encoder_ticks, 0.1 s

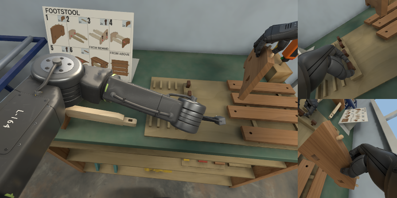R joints 108 75 -97 83 116 -67 -61, 560 -422 974, 23 -12 -97, 49 87 0, 13, tips 13 23 105, 20 49 106, 5 48 105, -9 36 47, -18 35 43. L joints 88 -2 -103 106 42 -76 115, 418 -180 813, -3 -24 -97, -99 15 0, 11, tips 12 -22 104, 14 -53 105, 6 -37 56, -8 -34 51, -18 -33 46. Torso joints 609. Base. Head -4 51. Camera 153 -9 1273, 62 -4 -79, -6 -100 0
3279,2902,944,2994,3365,1286,1359,13,13,23,105,20,49,106,5,48,105,-9,36,47,-18,35,43,3045,2025,871,3256,2528,1182,3354,11,12,-22,104,14,-53,105,6,-37,56,-8,-34,51,-18,-33,46,609,0,0,2048,2007,2624

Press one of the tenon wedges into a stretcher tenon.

3282,2902,945,2994,3364,1283,1361,0,13,44,98,18,40,102,5,37,101,-9,35,47,-18,35,42,3063,2028,888,3265,2549,1173,3347,0,14,-38,99,16,-37,100,5,-37,55,-8,-34,50,-17,-33,45,607,0,0,2048,2007,2624
